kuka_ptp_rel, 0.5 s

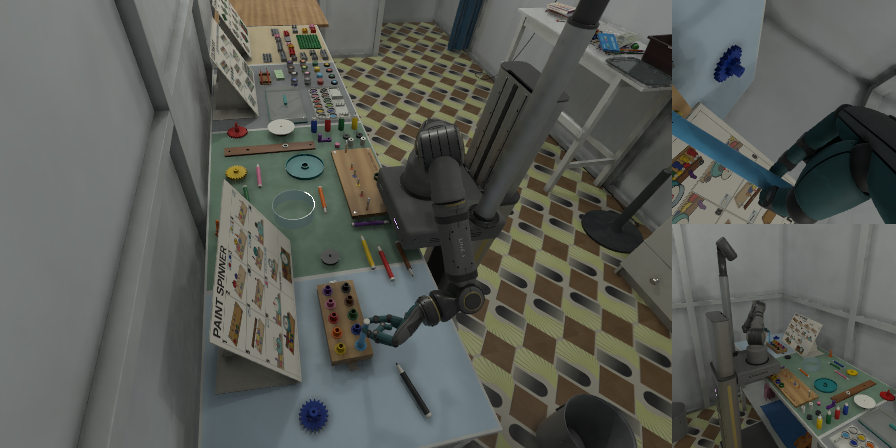R joints -58 55 27 94 -114 83 61, 351 428 139, 83 -48 -28, 51 86 2, 3, tips 11 29 104, 13 50 105, 6 38 52. Torso joints 573. Base. Camera 525 754 858, -17 -65 -74, -98 20 5

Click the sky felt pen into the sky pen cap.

PTP_REL {A1 -0.01, A2 -0.04, A3 -0.04, A4 0.14, A5 0.01, A6 0.01, A7 0.11}
GRIP(8.9)
SET_thumb({thumb_x -1.3, thumb_y -12.8, thumb_z 2.2})
SET_index({index_x -2.1, index_y 12.5, index_z 2.4})
